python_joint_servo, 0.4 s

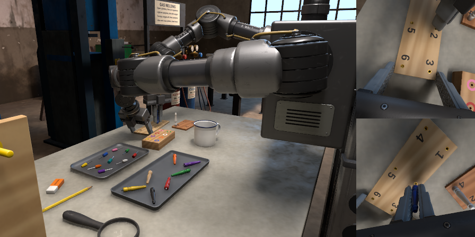R joints 110 9 -139 80 -48 27 -162, 611 -178 43, 0 0 -100, -58 -81 0, 11. L joints 83 -1 -93 50 -57 16 56, 633 -81 17, 2 -53 -85, -100 -3 0, 75. Torso joints 655. Base. Camera 55 825 397, 40 -87 -29, -91 -42 0
right.servo_j([1.916, 0.161, -2.421, 1.393, -0.835, 0.465, -2.833])
right.gripper.move(0.011)
left.servo_j([1.449, -0.023, -1.630, 0.876, -0.991, 0.272, 0.975])
left.gripper.move(0.075)
torso.move(0.655)
base.move(0.000, 0.000, 0.000)

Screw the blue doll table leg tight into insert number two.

right.servo_j([1.893, 0.159, -2.425, 1.385, -0.825, 0.449, -2.834])
right.gripper.move(0.008)
left.servo_j([1.449, -0.024, -1.631, 0.874, -0.991, 0.272, 0.975])
left.gripper.move(0.070)
